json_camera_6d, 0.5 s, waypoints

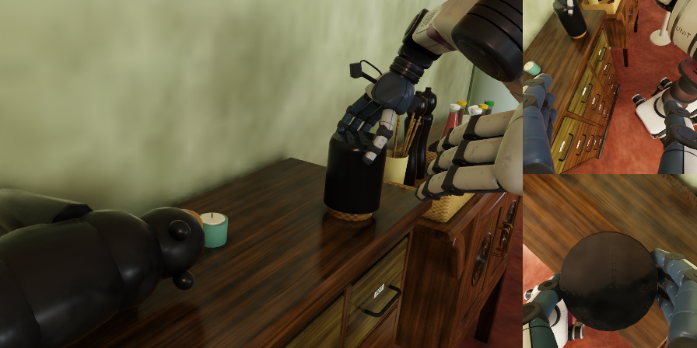R 186 -56 971, -49 83 24, -15 -36 92, 103, tips 0 -62 145, 23 54 147, 0 58 146, -23 55 147. L 218 23 420, 14 33 93, 88 39 -27, 126, tips 0 76 145, 23 -74 147, 0 -74 147, -23 -74 147. Camera 420, 4 -94 -35
{"right": {"position": [0.186, -0.056, 0.971], "rotation": [-0.855, -0.418, -0.307, -0.155, -0.358, 0.921], "gripper": 0.103, "thumb": [0.000, -0.062, 0.145], "index": [0.023, 0.054, 0.147], "middle": [0.000, 0.058, 0.146], "ring": [-0.023, 0.055, 0.147]}, "left": {"position": [0.218, 0.023, 0.420], "rotation": [0.454, -0.860, 0.235, 0.879, 0.389, -0.274], "gripper": 0.126, "thumb": [0.000, 0.076, 0.145], "index": [0.023, -0.074, 0.147], "middle": [0.000, -0.074, 0.147], "ring": [-0.023, -0.074, 0.147]}}

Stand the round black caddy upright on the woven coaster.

{"right": {"position": [0.186, -0.052, 0.972], "rotation": [-0.857, -0.423, -0.295, -0.141, -0.359, 0.923], "gripper": 0.088, "thumb": [0.000, -0.033, 0.147], "index": [0.023, 0.045, 0.148], "middle": [0.000, 0.041, 0.148], "ring": [-0.023, 0.046, 0.148]}, "left": {"position": [0.218, 0.023, 0.420], "rotation": [0.454, -0.860, 0.235, 0.880, 0.389, -0.274], "gripper": 0.126, "thumb": [0.000, 0.076, 0.145], "index": [0.023, -0.074, 0.147], "middle": [0.000, -0.074, 0.147], "ring": [-0.023, -0.074, 0.147]}}
